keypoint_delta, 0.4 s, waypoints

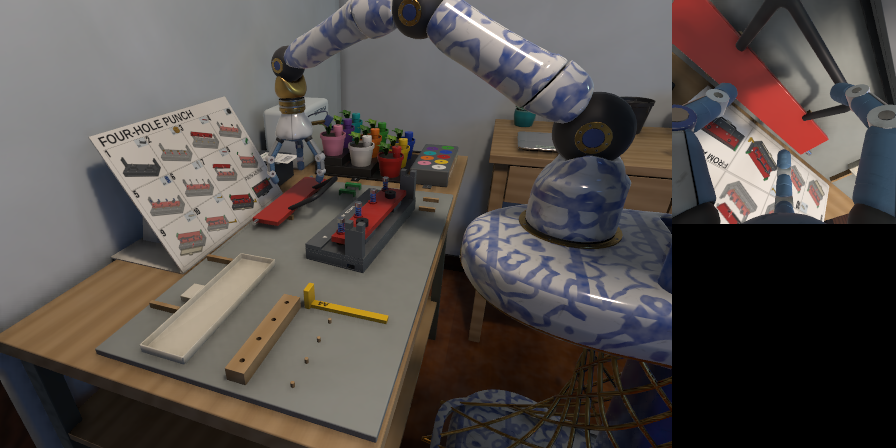R -101 347 967, 2 100 -1, -2 -1 -100, 103, tips 0 -60 146, 52 30 147, -51 30 146. Base. Camera 453, -1 45 89, 100 3 0

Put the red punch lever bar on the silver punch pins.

R467531526477499505520500499t500500500i500500500m500500500 B500500500
